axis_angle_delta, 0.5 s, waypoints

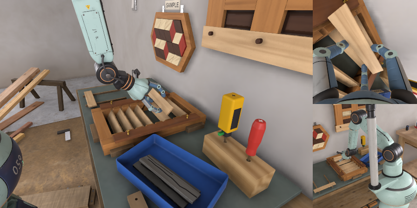R 571 129 869, 79 0 -62, 29 -88 38, 69, tips 0 -51 147, 22 13 151, -45 24 146. Base. Camera 268 -468 1207, 39 79 -47, 90 -44 0

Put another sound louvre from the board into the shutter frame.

position: -0.2 0.0 -0.8; rotation: -0.14 -0.93 0.35 0.6; gripper: 5.5; thumb: 0.0 0.2 0.0; index: -0.7 -0.5 -0.2; middle: 0.3 0.1 0.0
